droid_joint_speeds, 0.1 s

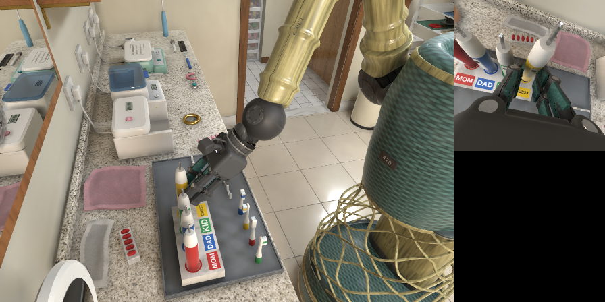R joints 155 -4 25 119 -98 -25 117, 742 -20 918, 67 -7 -74, -9 -100 0, 25. Torso joints 448. Camera 826 460 1428, -25 -73 -63, -95 32 1

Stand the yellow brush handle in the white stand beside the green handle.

[-0.05, 0.00, 0.00, 0.01, -0.12, -0.02, 0.12, 1.00, 0.000]
